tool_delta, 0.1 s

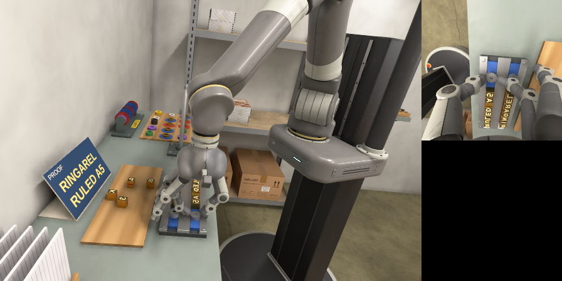R 16 415 532, 0 100 0, -100 0 -7, 21, tips 0 -23 174, 30 95 176, 0 21 177, -30 94 176. Base. Camera 463, 5 39 92, 99 -13 0

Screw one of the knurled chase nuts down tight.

R501500500500500461502t500498501i500515492m500502501r500514492 B500500500
